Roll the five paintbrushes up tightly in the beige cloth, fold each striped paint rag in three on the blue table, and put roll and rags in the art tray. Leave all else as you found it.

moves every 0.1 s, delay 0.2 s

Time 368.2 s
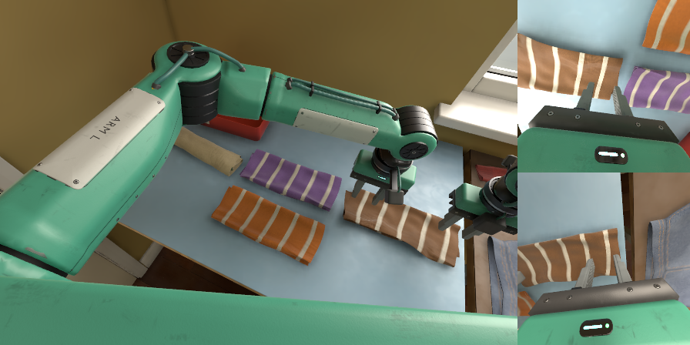C554 R607634300500600500591500459037e662556229 L563632322500600500409500542037e472559329 E504554

R499515498 L499514499
R499510499 L499510499
R499506499 L499507499
R499505499 L499505499
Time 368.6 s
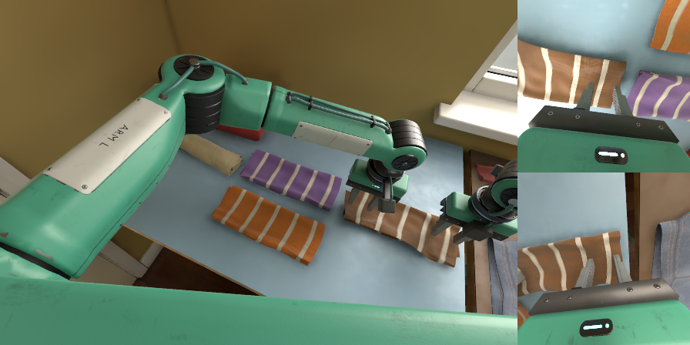C554 R607641300500600500591500458037e662557231 L563640322500600500409499542037e473563329 E504554

R499505499 L499505499
hold
hold
hold
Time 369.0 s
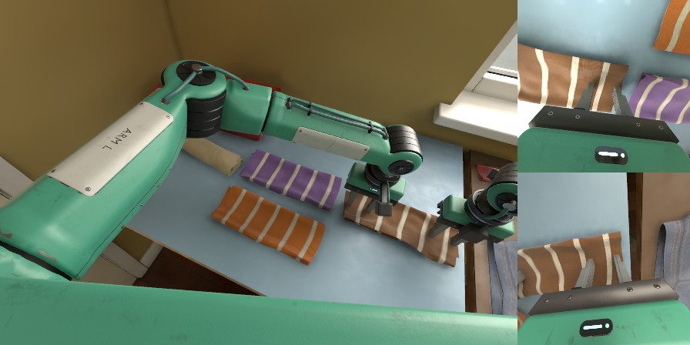C554 R608643300500600500591500459037e662557233 L563642322500600500409500542037e473565329 E504554

R498503500500501501494 L500502499500500500495
R497503500 L501502499
R496502500 L502502498499500500494
R496502500500500501494 L502502498
R496502501 L502502498500500499494
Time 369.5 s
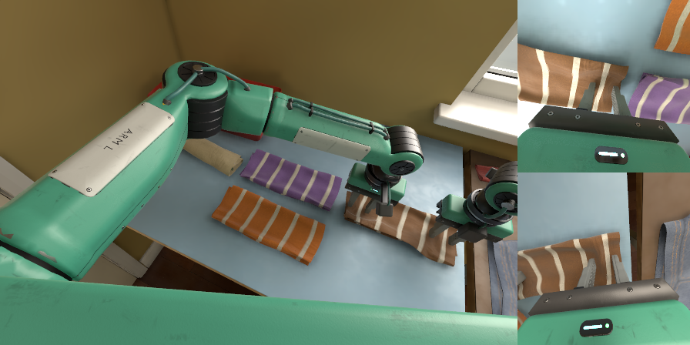C554 R607643301501600500591499458032e662557234 L564642322500600501409499542028e474565329 E504554

R496502501501500501494 L502502498
R496502501 L502502498500500500494
R496502500500500500494 L502502498
R496503500 L502502498500500500495
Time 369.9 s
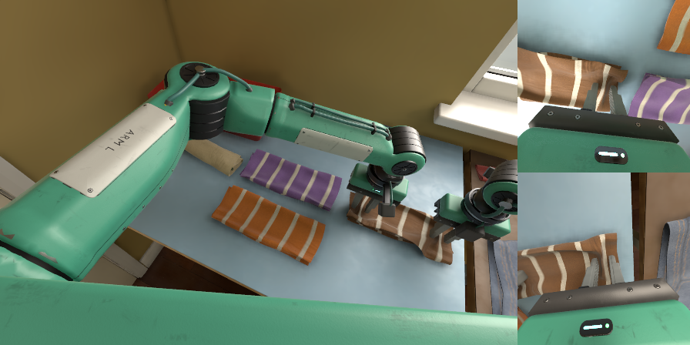C554 R606643301500600500591500458020e662557234 L565642322500600500409500542022e474565328 E504554

R496502500500500501495 L502502498
R496502500 L502502498500500499497
R496503501500500501497 L502502498
L502502498500500500497e504500498
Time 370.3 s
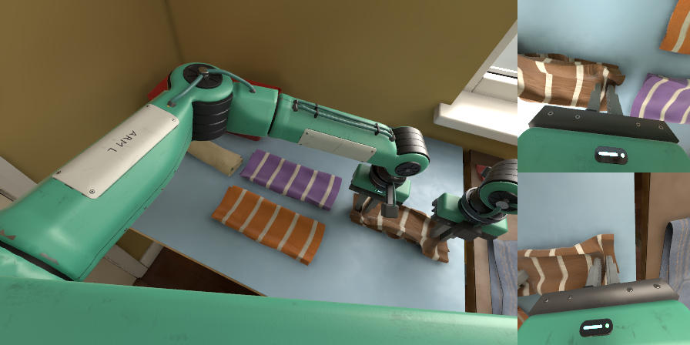C554 R605643302500600500591500458010e662558236 L566642321499600500409499542012e476566328 E504554

R497502500500500500497 L502502498e504499498
L501502498500500500497e502500499
R498502499e500500503
Re501497502
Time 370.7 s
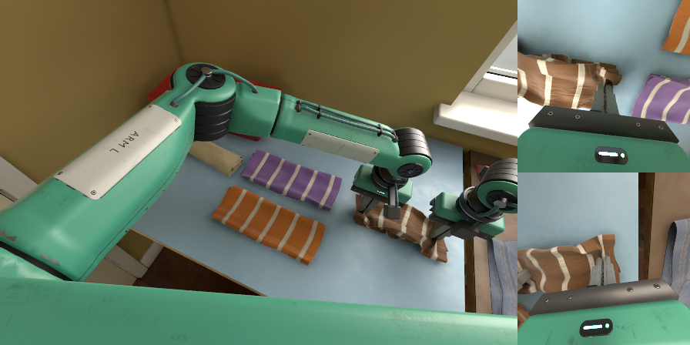C554 R604643302500600500591500458002e662558237 L567642321499600501409499542002e477565327 E504554

L500503499499500499504
hold
L499502499
L499502499500500500500
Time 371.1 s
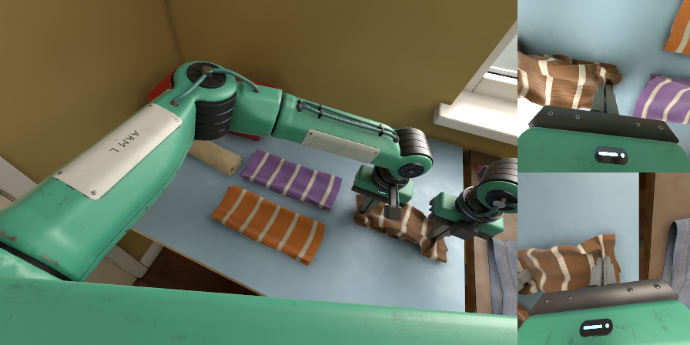C554 R604643302500600500591500458002e662557237 L567642321500600500409500542002e477565327 E504554

hold
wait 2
R500502498500500501510 L498502500500500500510
R502502498500500501511 L497502500500500500511
R503502497 L495502501
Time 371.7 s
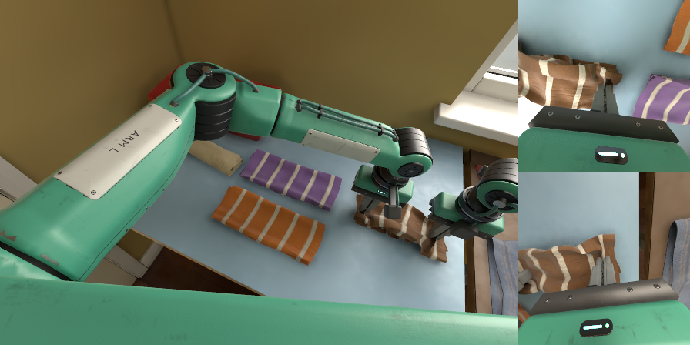C554 R604643302500600500591500458002e662557237 L567642321500600500409500542002e477565327 E504554

R503502497500500500506 L495502501500500500506
R503502497 L495502502
R503502497500500500506 L495502502500500500506
R503502497 L495502501
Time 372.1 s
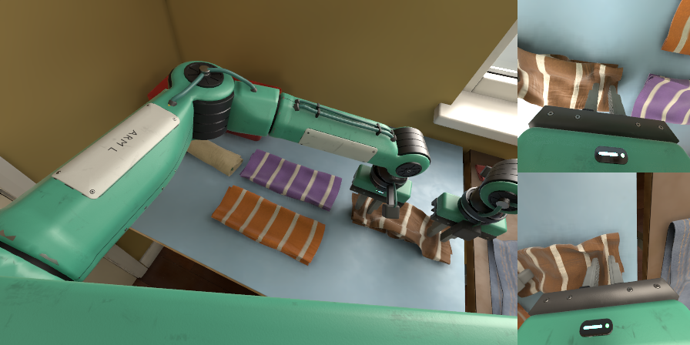C554 R605643302500600500591501458019e662557236 L566642321500600500409500542019e476565328 E504554

R503502497499500500506 L495502501500500500506
R503502497 L495502501
R503502497500500500506 L495502502500500500506
R503502497 L495502502
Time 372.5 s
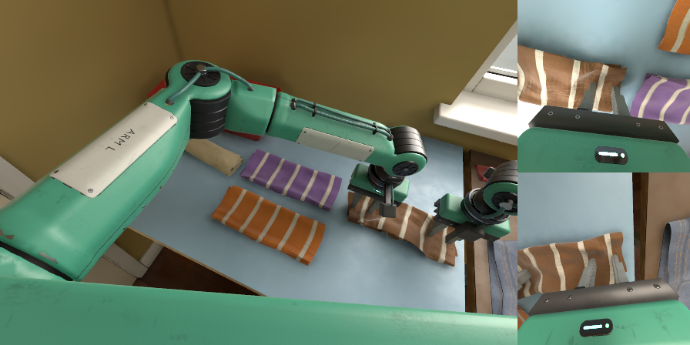C554 R606643301500600500591500458030e662557234 L565642322500600500409500542030e475565328 E504554

R503502497500500500506 L495502501500499500506
R503502497 L495502501
R504502497 L495502502500500500500
R503501497 L495500501
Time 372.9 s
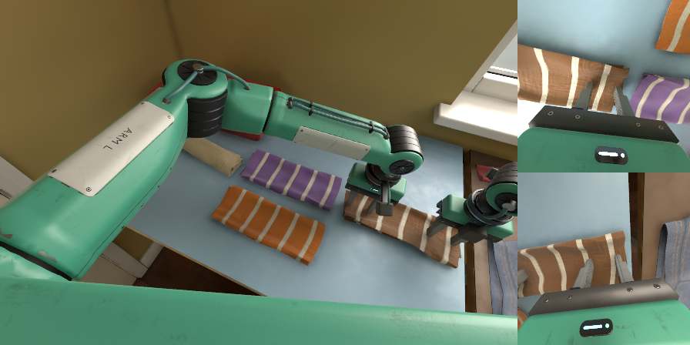C554 R607643301500600500591500459041e662557233 L564642322500600500409500542041e473565329 E504554

R502498497 L496497501
R501490498 L498490500
R500482499 L499482500
R499478500 L499478500
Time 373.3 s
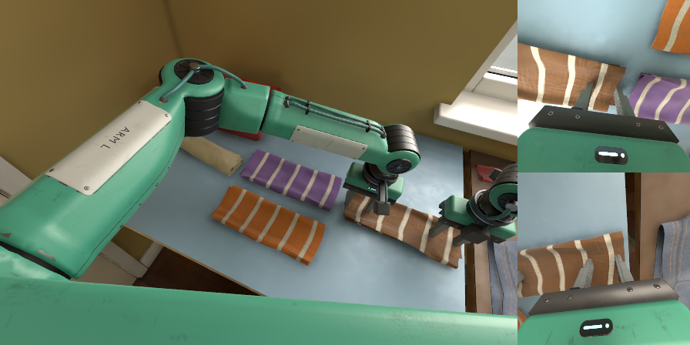C554 R608643300500600500591500458042e662557231 L562642322500600500409500542042e472564329 E504554

R500478501 L500478502
R501479503 L501480503
R501481502 L501481503e501488500
R500488501 L500487501
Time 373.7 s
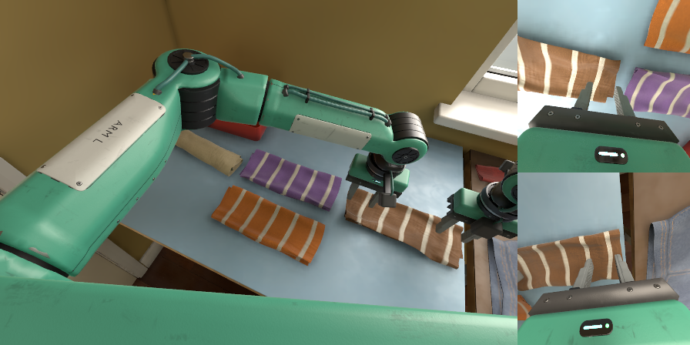C554 R609635300500600500591500458042e662556228 L562634323500600500409500542042e471561330 E504554

R499495500
hold
hold
hold
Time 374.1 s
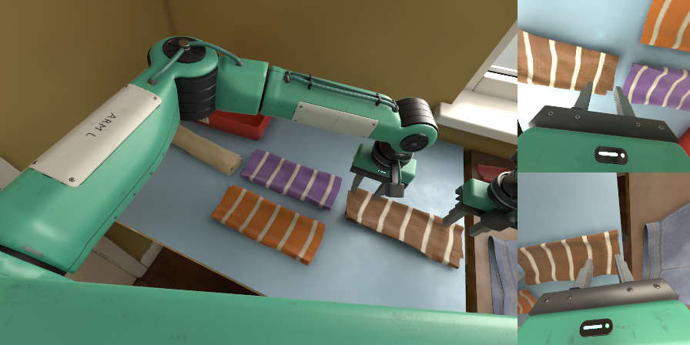C554 R609630301500600500591500458042e662556228 L563629324500600500409500542042e471557330 E504554

hold
L500500500500508500500
L500500500500516500500
R499500500500501500500 L500500500500519500500
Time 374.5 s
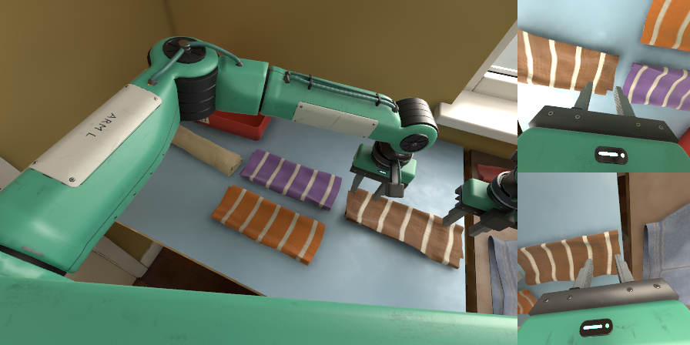C554 R609630301500600500591500458042e662556228 L563629324500600500410500543042e471557330 E504554

R500500501500502500504 L500500500500519500504
R500501501500508500500 L501500500500520500500
R499501501500515500500 L501500500500520500500
R499500501500519500500 L501501500500520500500e505500498
